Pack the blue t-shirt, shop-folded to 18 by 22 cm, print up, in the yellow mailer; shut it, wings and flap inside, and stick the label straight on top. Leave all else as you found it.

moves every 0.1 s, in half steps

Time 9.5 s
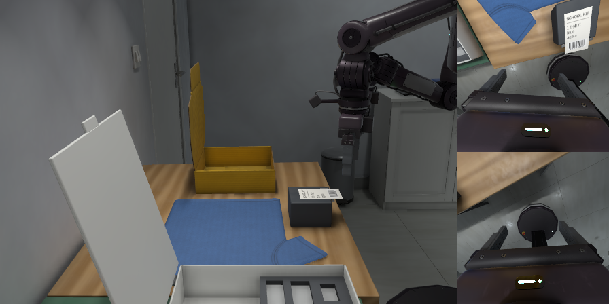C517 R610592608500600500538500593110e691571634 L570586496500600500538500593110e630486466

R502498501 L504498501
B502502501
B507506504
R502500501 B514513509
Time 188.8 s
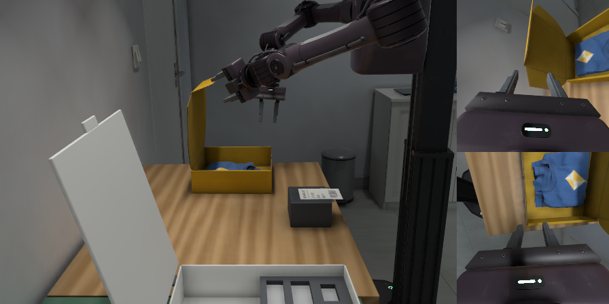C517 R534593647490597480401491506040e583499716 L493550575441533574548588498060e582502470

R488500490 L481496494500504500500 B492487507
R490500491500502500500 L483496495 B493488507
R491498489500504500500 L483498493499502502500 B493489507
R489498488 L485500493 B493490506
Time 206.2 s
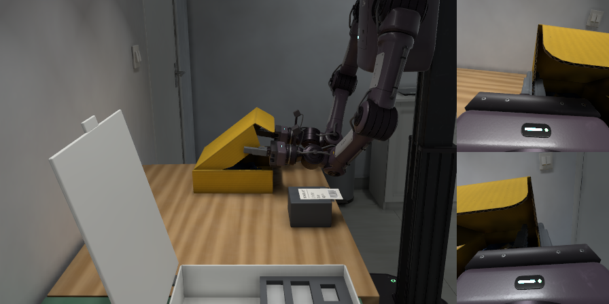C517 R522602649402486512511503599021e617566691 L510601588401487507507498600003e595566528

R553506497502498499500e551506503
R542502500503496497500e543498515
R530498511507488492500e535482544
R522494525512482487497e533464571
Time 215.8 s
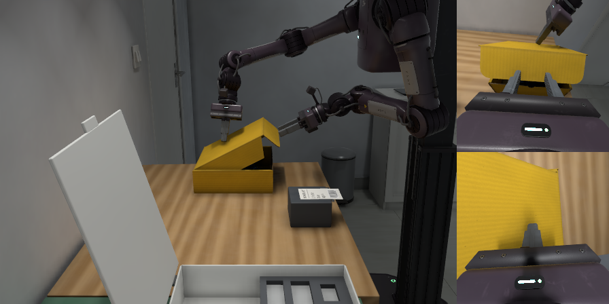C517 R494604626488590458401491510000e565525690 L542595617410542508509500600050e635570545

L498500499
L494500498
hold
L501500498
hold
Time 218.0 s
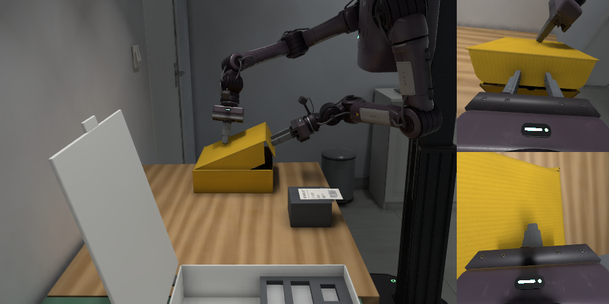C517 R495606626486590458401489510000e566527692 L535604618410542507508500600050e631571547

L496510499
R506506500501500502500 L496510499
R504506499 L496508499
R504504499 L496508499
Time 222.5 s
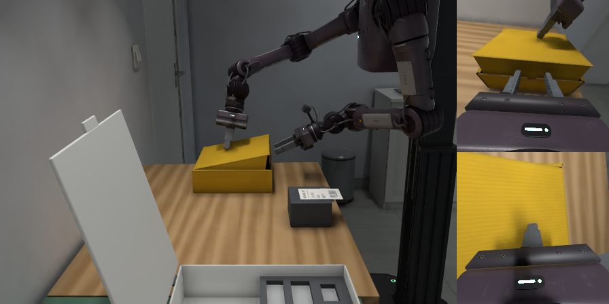C517 R496611626478589459402482512000e570530695 L539611618410543507508500600049e632571547

L511492497
R504504499 L511492497
R504504499499502502500 L511494497
R504506499 L511494497
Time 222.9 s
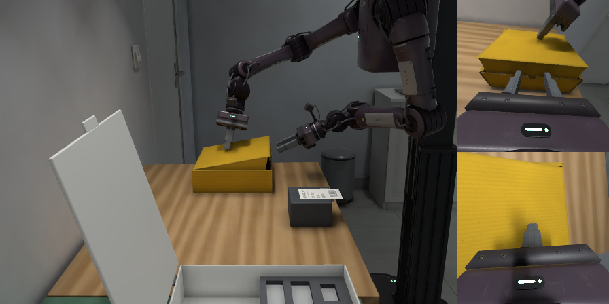C517 R496612626477588459403480512000e570531696 L541610618410543507508500600047e633570546

R504506499 L509492497502500501497
R502504499502500501500 L510492495
R502506499 L510494495
L508494494
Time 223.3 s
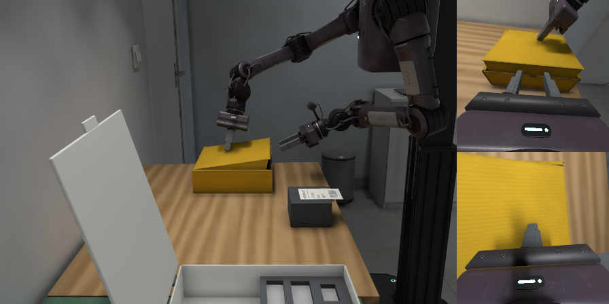C517 R496613626477589460403480512000e570531696 L543608617410542507508500600044e635570545

R502504499499500502500 L508492494
R502504499 L510492495
R502504501 L510492495499500502497
R502504501502500501500 L509492492
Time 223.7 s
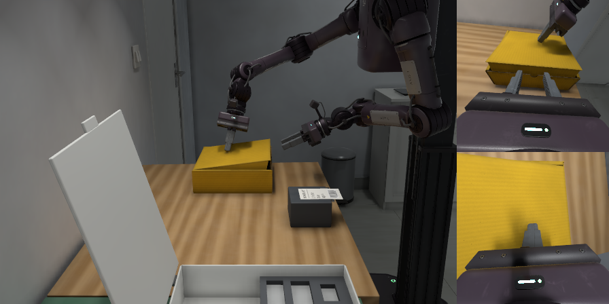C517 R496613626476588459403479512000e571532696 L545606616409542507508500600044e636569543

R502506499 L508492494500500500500
R502506499501500502500 L508492494
R502504499 L508492494
R502504501 L508492494
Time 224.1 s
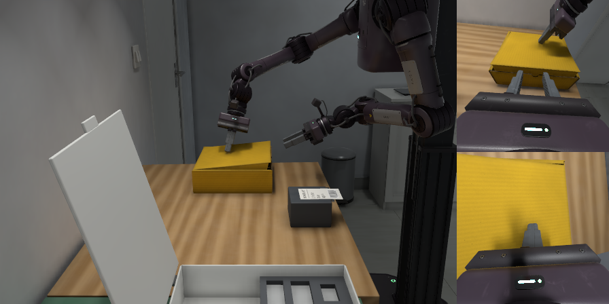C517 R496614626475588460403478512000e571532696 L546605615410542507508500600041e637569542

R502508501499500502500 L506492494
R502508501501502502500 L504494495
R502506501 L503498497
R502506501
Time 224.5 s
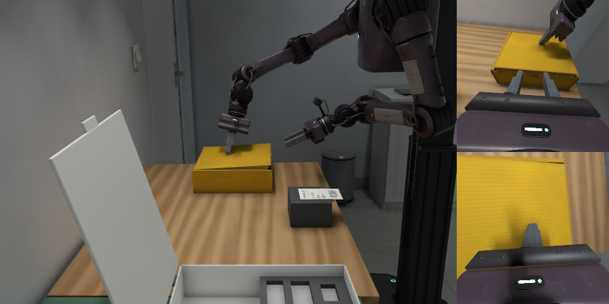C517 R497615626474588460404477513000e572533697 L547604614410542507508500600041e638569541

R502508501
R502506501
R500506500
hold
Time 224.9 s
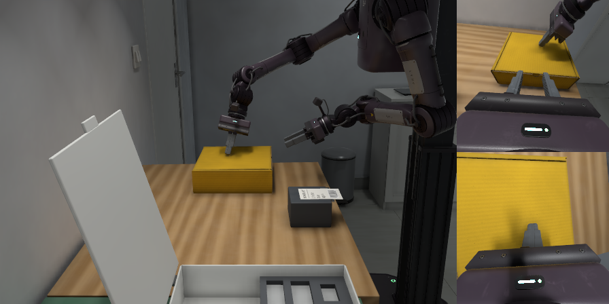C517 R497616626474588460404477513000e572533696 L547604614410542507508500600041e638569541

R500502500499500502500
hold
hold
R502498501 L504498495498500501500
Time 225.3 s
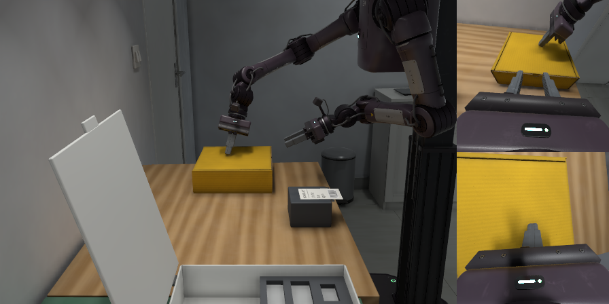C517 R497616626473587460404476513000e572533696 L547604614410542507508500600041e638569541

R502494501 L509496490493500502500
R503486503 L515494486491502501500
R505478504 L520492481489504503497
R505474504 L524492476484504505500
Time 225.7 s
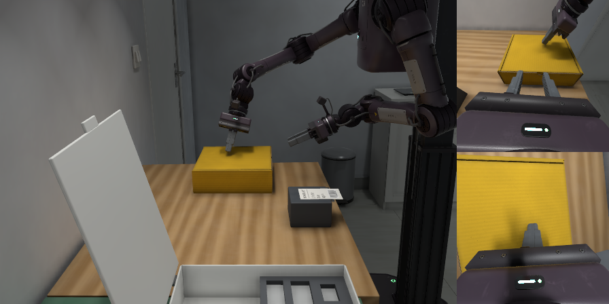C517 R497613626473588460404476513000e573532698 L550603610409541506510509599041e639568539

R505474504 L528494471479504506500
R502476507502500499500 L529492467479506506500e519488479
R501478509507500498500 L529492465477506506500e530484478
R503476511509498499500 L530494463475506507500e536480479
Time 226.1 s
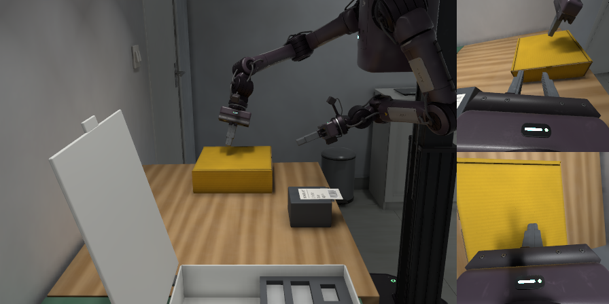C517 R497608628474589463404477512000e572530700 L556601603407538503514526596038e644565534

R502476513509498499500 L531494459475506507500e538476478
R502478513507500496500 L533494460475506507500e536474478
R504478516507500496500 L531496459475506507497e532474476
R503480518509500499500 L529498461475506507500e523478473
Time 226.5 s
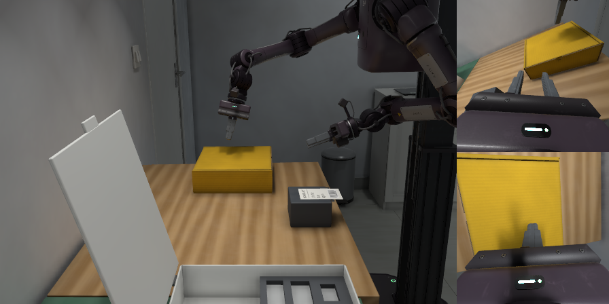C517 R498604632476592468403478510000e571527700 L563601595406533501516545588038e652559528

R500480519509500499500 L527498458475506507500e519478472
R500482519507498498500 L527498458474506509500e515478471
R501484517507498498500 L527500458474506509500e516476474
R501486517507500498500 L525504458475506507500e512478474
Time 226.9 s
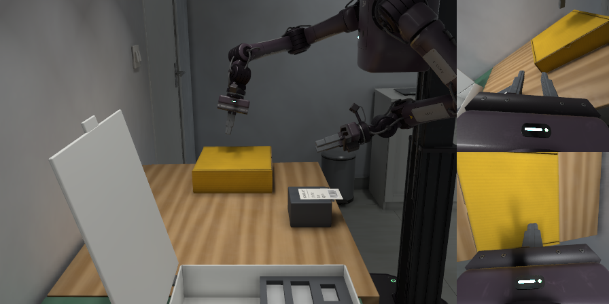C517 R497600636477594473403479508000e570524701 L569601585404528499517562576035e656554522

R500488515507500498500 L525506460475506507500e506480475
R501490511 L525506458473506506500e509478478
R500492506 L525508458473506506500e516476482
L525510458475506507500e512478481
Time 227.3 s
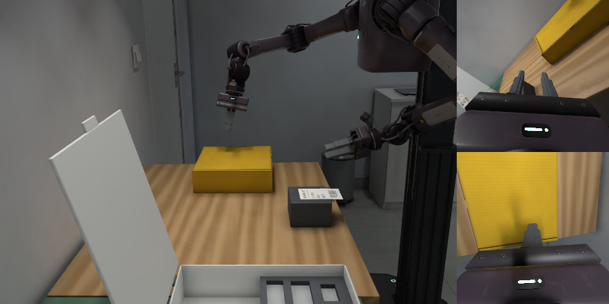C517 R497598638478594475402479508000e569522701 L574602576403523499518577561035e658549516

L524510457475506507497
L522512455475506507497
L520514454475506507500
L518514453475506507500e504484487
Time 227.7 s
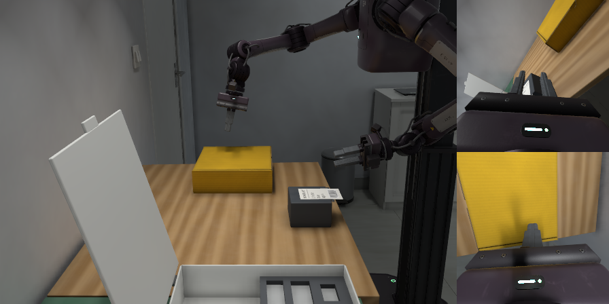C517 R497598638478594475402480508000e569522701 L578605566402518500516589544032e658545512

L517514451475506507500e511482491
L517516451475506507500e505486489
L515516450475506507500e497492489
R502498501502500501500 L513520445475506507500e499492491
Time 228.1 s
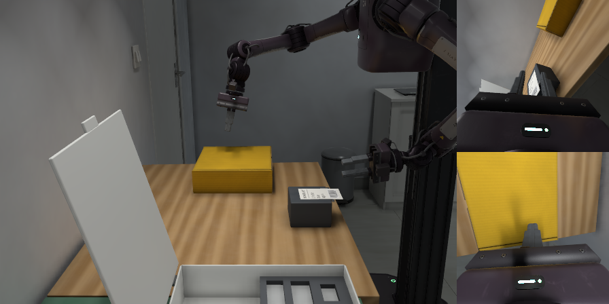C517 R497598638478594475402479508000e569522701 L582609555401513502513596525032e659542509

L511522443475506507500e509490499
L511524445477506506500e508494500
L509524449477504506497
L504518453479504506497
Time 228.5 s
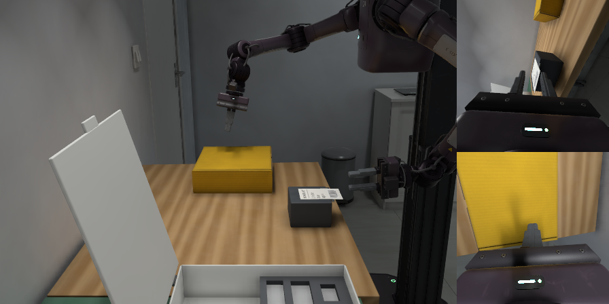C517 R497598638478595476402479507000e569522701 L583614542400508505509599506032e661540509

L500516458484504504500e499500502
L496514465489502503497e505498506
L494510471e501500502
L490506478e497500495
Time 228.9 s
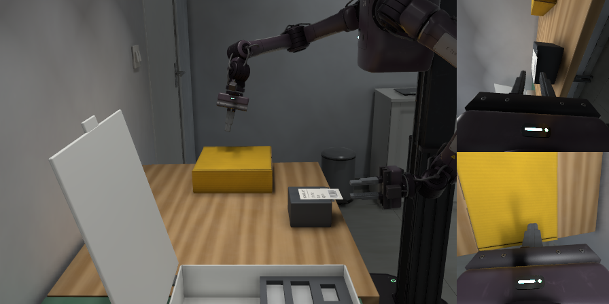C517 R497598638478595476402479507000e569522701 L582617535400507506507600500029e661541509

L490502486500500500500
L495500494
hold
L502500501
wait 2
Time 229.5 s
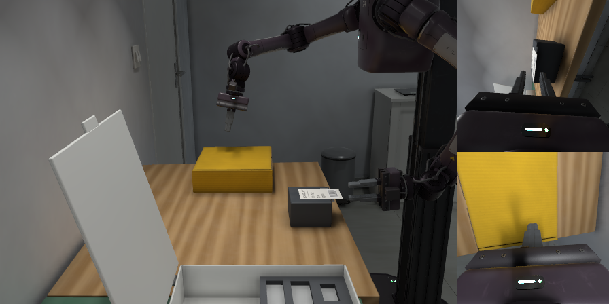C517 R497598638478595476402479507000e569522701 L581618534400507506507600500029e660541509

hold
R501500502
L501498502
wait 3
L498500501
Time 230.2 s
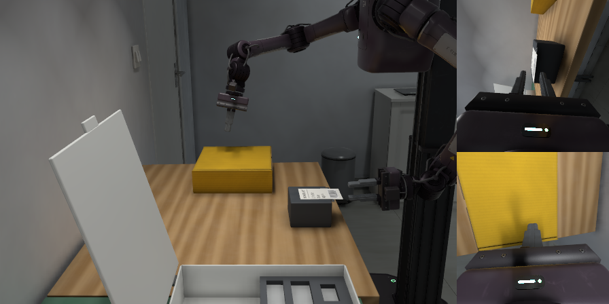C517 R497598638478595476402479507000e569522701 L581617534400507506507600500029e660541509

L494502500499500502500
L489504501499500504500
L487504502501500504497
L486504504
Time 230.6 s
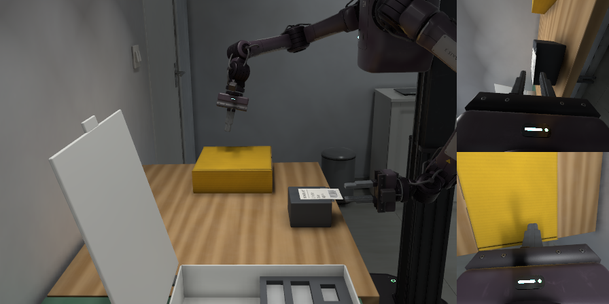C517 R497598638478595476402479507000e569522701 L578618534400505506505600500029e659543510

L484502504501500502500
L485500502499500502497
L485500502499500502497
L485500502
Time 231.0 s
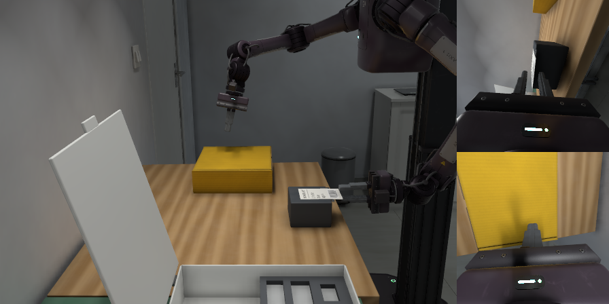C517 R497598638478595476402479507000e569522701 L574619534400503506503600500023e658545510

L485500500500500500497
L489500501
L495498503500500500496
R502498501 L499498502
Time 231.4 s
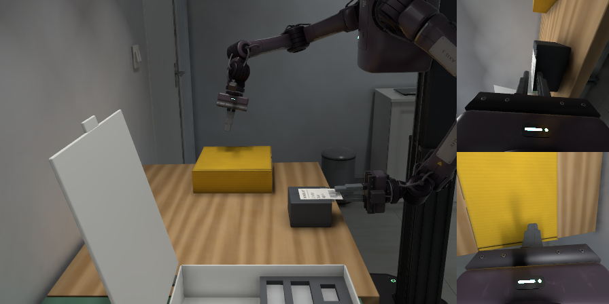C517 R497598638478595476402479507000e569522701 L571619535400503506503600500016e657545510

hold
L502500501500500500497
L502498501500500500497
L502498501500500500497
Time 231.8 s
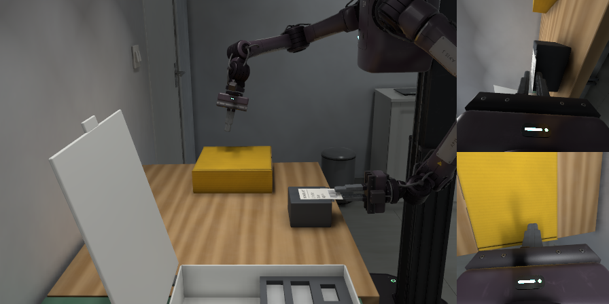C517 R497598638478595476402479507000e569522701 L571619534400504506504600500010e657545510

hold
L502500501500500500497
hold
L502498501500500500497
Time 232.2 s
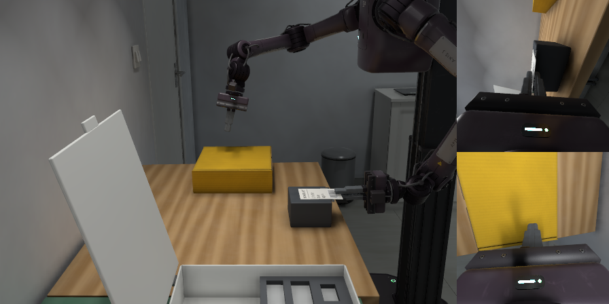C517 R497598638478595476402479507000e569522701 L571619534400504506504600500000e657545510

hold
hold
hold
hold
L502496501499500496500
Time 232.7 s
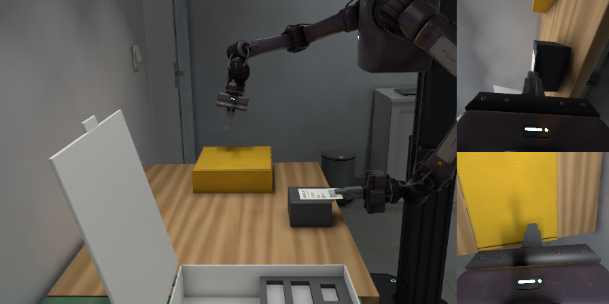C517 R497598638478595476402479507000e569522701 L571619534400504506504600500000e657545510

L500492500500500494500
L500490500500500492500
L500490500499500491500
L500490500499500491500
